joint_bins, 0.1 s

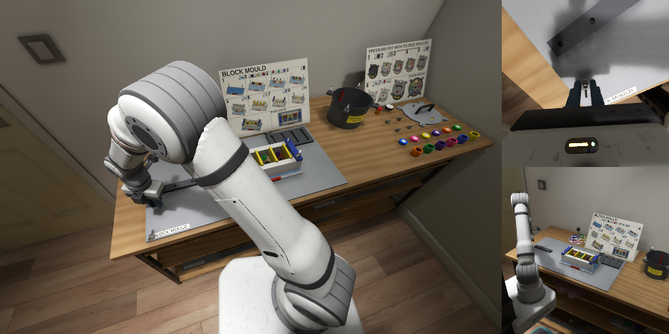R joints -54 35 103 0 42 68, 374 435 55, 0 0 -100, -24 -97 0, 17. Torso joints 452. Base. Camera 0 143 678, 63 -6 -77, -10 -99 0

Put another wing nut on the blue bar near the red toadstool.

137 123 133 129 128 97 24 128 128 128 128
